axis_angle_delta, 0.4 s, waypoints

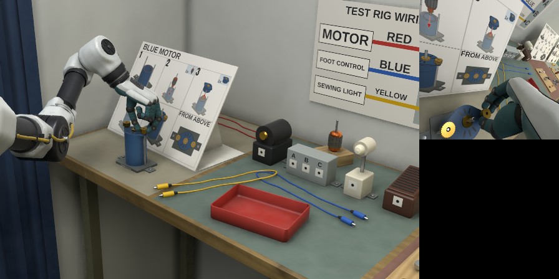R 628 -326 980, 0 1 -100, 11 -99 -1, 13, tips 16 32 124, 23 60 125, 6 60 126, -10 40 62, -21 39 56. Base. Camera -661 -599 1477, 92 7 -38, 8 -100 2

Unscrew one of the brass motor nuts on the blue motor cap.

position: 0.0 0.0 -0.1; rotation: 0.00 -0.01 1.00 52.4; gripper: 0.0; thumb: -0.2 1.0 -0.3; index: -0.1 -0.5 -0.2; middle: 0.0 -0.5 -0.2; ring: 0.0 0.0 -0.4; little: 0.0 0.0 -0.3
base: 0.0 0.0 0.0
